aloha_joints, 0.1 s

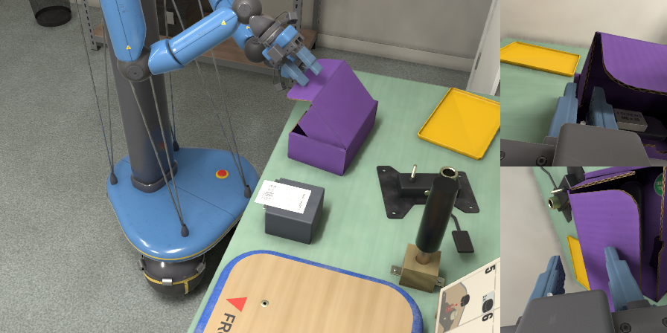R joints -38 -3 126 -27 -76 119, 496 -13 217, 80 7 -60, -60 -5 -80, 47. L joints -31 -22 104 -96 -36 99, 479 130 131, 99 9 -6, 9 -100 0, 17. Torso joints 651. Base. Camera 1060 -1123 1049, -41 61 -68, 83 56 0
[-0.535, -0.388, 1.817, -1.670, -0.623, 1.736, 0.19, -0.667, -0.059, 2.200, -0.471, -1.332, 2.069, 0.50, 0.651, 0.000, 0.000, 0.000]

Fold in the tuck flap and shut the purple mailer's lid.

[-0.590, -0.452, 1.938, -1.411, -0.701, 1.503, 0.19, -0.665, -0.058, 2.198, -0.469, -1.330, 2.068, 0.50, 0.651, 0.000, 0.000, 0.000]
